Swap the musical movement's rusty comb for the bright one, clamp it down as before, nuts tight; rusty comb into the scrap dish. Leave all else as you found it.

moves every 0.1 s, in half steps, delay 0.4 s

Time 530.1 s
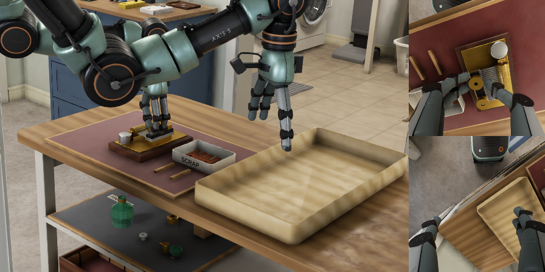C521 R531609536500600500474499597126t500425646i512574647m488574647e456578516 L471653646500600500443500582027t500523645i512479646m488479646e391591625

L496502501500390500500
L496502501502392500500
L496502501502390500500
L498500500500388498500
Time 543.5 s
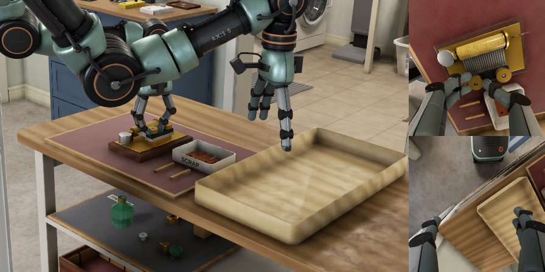C521 R531609536500600500474499597126t500425646i512574647m488574647e456578516 L471653645499600501589500546017t500518645i512483646m488484646e392591624

L495500505500412500500t500502500i500498500m500498500
L494500503500394500500t500503500i500496500m500497500
L494500503500390500500i500497500
L494502503500388498500
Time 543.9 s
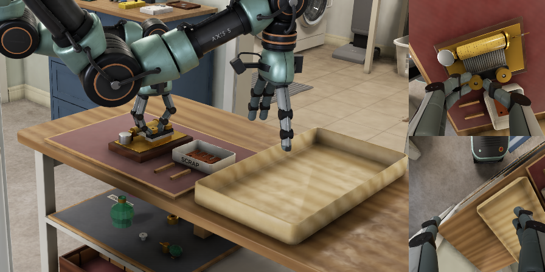C521 R531609536500600500474499597126t500425646i512574647m488574647e456578516 L471653645500600500587500549018t500518645i512483646m488483646e391591624

L494502503500388498500t500501500m500498500
L494502501500388500500t500501500i500499500
L494502501500390500500
L494502501500388500500
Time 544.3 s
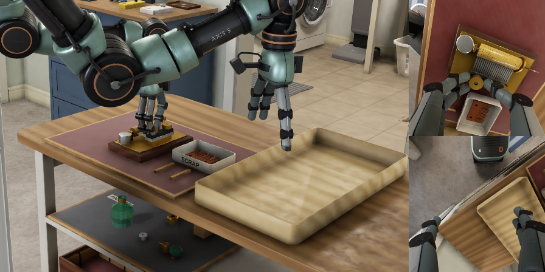C521 R531609536500600500474499597126t500425646i512574647m488574647e456578516 L471653645499600500532500595024t500521645i512480646m488480646e391591625

L494502501500390500500
L496502501500390500500
L496502501500388500500
L496502501500392500500
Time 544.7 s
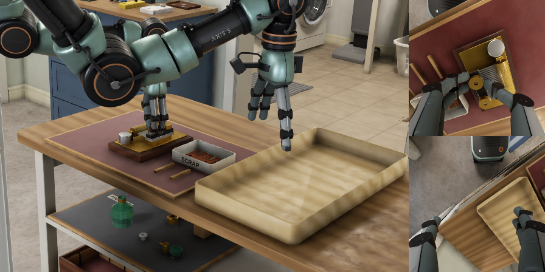C521 R531609536500600500474499597126t500425646i512574647m488574647e456578516 L470653645500600500442500582027t500522645i512478647m488479646e391591625

L496502501500388500500
L496502501502390498500
L498500500502388498500
L498500500500390500500
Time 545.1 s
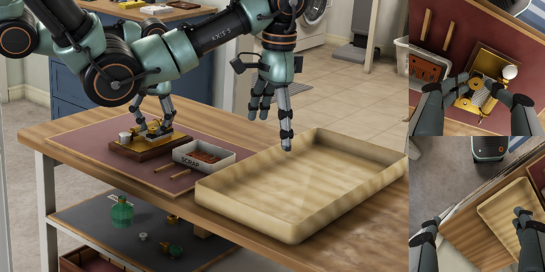C521 R531609536500600500474499597126t500425646i512574647m488574647e456578516 L470653645499600500401499513027t500522645i512478647m488479646e391591624

L498502500500390500500
L496504503500388500500
L496502503500390498500
L498500502500390498500
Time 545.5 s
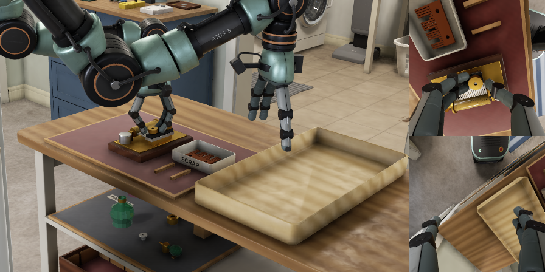C521 R531609536500600500474499597126t500425646i512574647m488574647e456578516 L470653645500600501418500443027t500522645i512478647m488479646e391591624

L498502502500390500500
L498502502500392500500
L498502502500390500500
L499502504500390500500
